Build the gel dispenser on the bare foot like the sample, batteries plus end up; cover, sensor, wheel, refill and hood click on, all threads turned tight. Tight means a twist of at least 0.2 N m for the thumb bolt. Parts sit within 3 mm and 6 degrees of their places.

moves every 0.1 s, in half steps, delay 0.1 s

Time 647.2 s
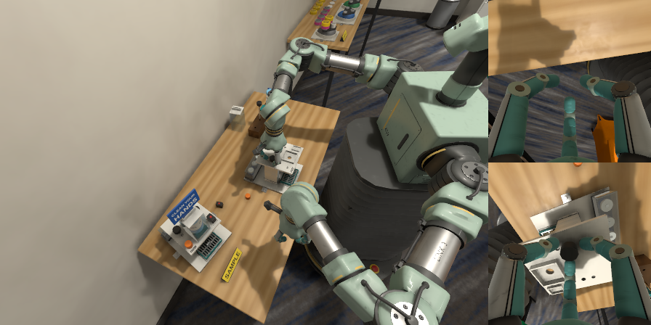C553 R515678390500600500465499594034t500475646i521512646m479513646e544607453 L525686315500600500509500600034t500525647i522488647m478487647e559624253

R503496501500352500500e501488493
R504498503500352500500
R504498503500352500500
R504498503500360500500t500503500i497498500m502498500
R501498502500398500500i496498500m503498500
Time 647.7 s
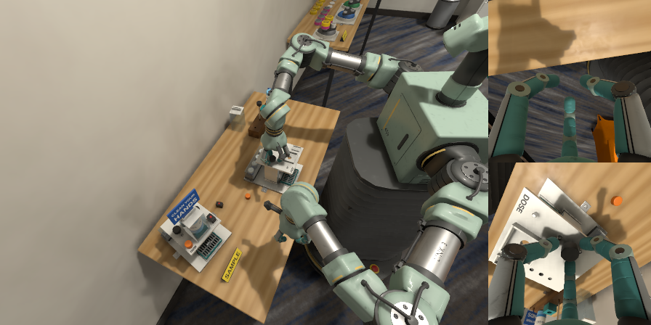C553 R515678390500600500402500518034t500475646i521512646m479513646e544604452 L525686315500600500509500600034t500525647i522488647m478487647e559624253

R503498501500442500500t500504500
Rt500504500i496498500m503498500
Ri496498500m503498500
Rt500503500i499499500m503498500
Rt500499500i499499499m501500500
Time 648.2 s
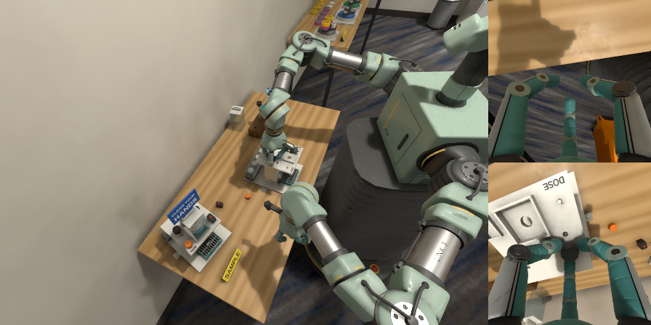C553 R515678390500600500404500473025t500480646i517510647m482510646e545602452 L525686315500600500509500600034t500525647i522488647m478487647e559624253

Rt500507497i489493494m510494495
Rt500515493i480488488m519489489
Rt500514493
R504496503500508500500t500513494i482489490m517490490
R504496503500548500500
R504496503500592500500
R504496503500628500500
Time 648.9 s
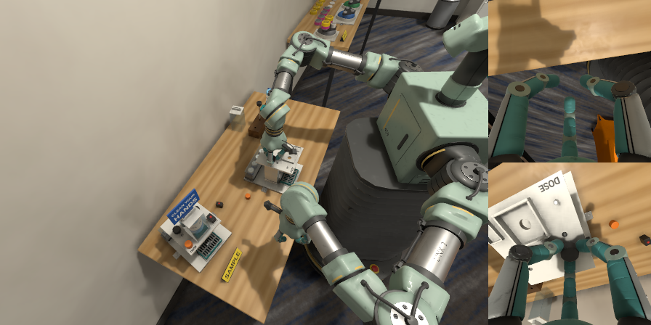C553 R515678390500600500401500485021t500482645i516509646m484510646e544602452 L525686315500600500509500600034t500525647i522488647m478487647e559624253

R504496503500644500500
R504496503500650500500
R504496503500652500500t500514493i479488487m519488488e496528505
R503496501500652500500t500516492i476487485m521487487
R504496503498652501500t500518491i474486483m523486485
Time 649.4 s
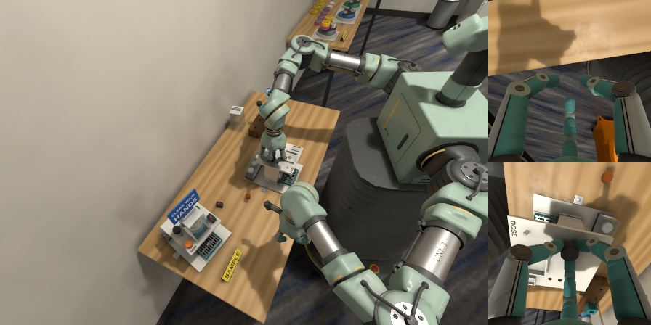C553 R515678390500600500434500575021t500482645i516509646m484510646e544605453 L525686315500600500509500600034t500525647i522488647m478487647e559624253

R504496503498654501500
R504496503500654500500t500518490
R503496501500654500500
R503496501500652500500
R504496503500652500500
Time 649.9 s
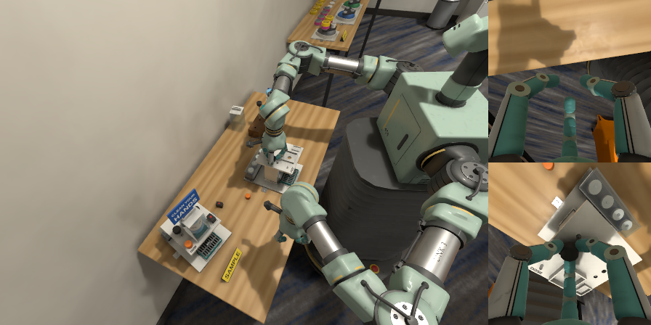C553 R515679390500600500535500594020t500482645i516509646m485509645e543611454 L525686315500600500509500600034t500525647i522488647m478487647e559624253

R504496503500652500500e496536502
R504496503500652500500
R503496501500652500500
R503496501500652500500
R503496501500652500500
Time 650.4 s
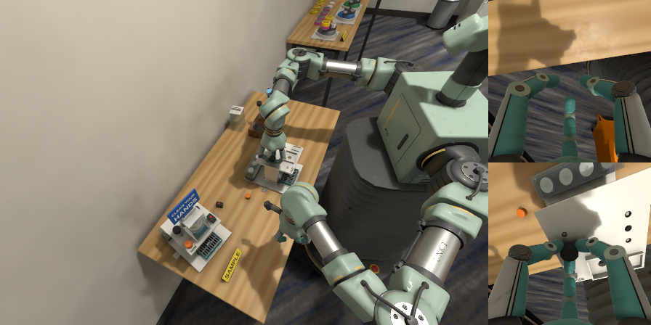C553 R515679390500600500599500515020t500482645i516509646m484509645e543617455 L525686315500600500509500600034t500525647i522488647m478487647e559624253

R504496503500652500500
R502496504500652500500
R504496503500654500500
R504496503500654500500e499544494
R504496503500652500500
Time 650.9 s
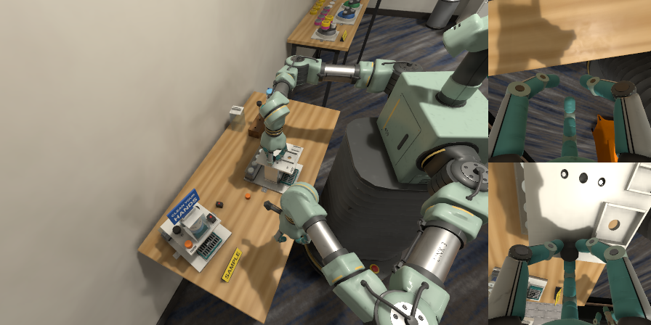C553 R515679390500600500561500421020t500482645i515509646m484509646e543624455 L525686315500600500509500600034t500525647i522488647m478487647e559624253

R504496503500652500500
R504496503500652500500
R504496503500652500500t500516492i477488485m521488487
R504496503500652500500t500515493i478489487m519489488
R504496503500644500500t500516492i477488485m521488487
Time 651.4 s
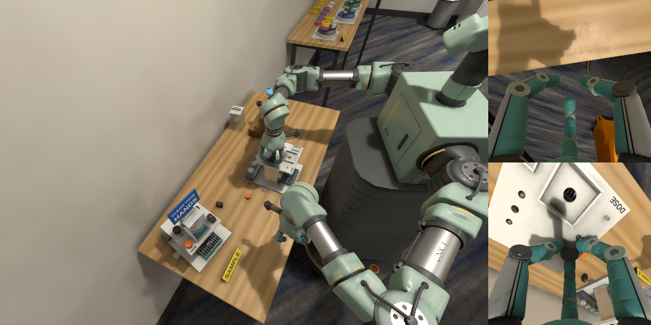C553 R515679390500600500460500408020t500482645i515509646m484509646e543632453 L525686315500600500509500600034t500525647i522488647m478487647e559624253

R504496503500606500500t500518491i475486483m523486485
hold
hold
hold
hold
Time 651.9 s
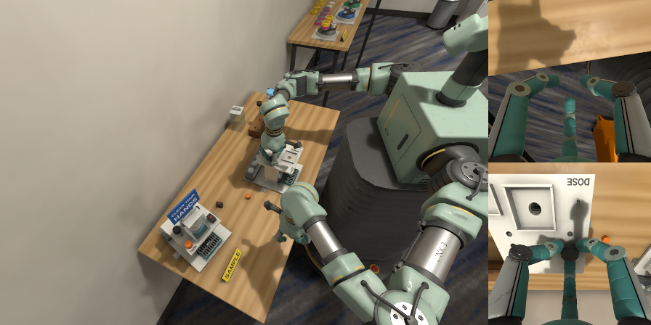C553 R515679390500600500417500444020t500482645i515510646m484509646e543637452 L525686315500600500509500600034t500525647i522488647m478487647e559624253

R504496503500500500500
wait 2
R504496503500492500500t500509496i486493493m512493494
R504496503500480500500t500499500i499500500m501500500
R504496503500440500500t500499500i501501500m499501500
R501498502501400502500t500497500i502501500m498501500e498476505
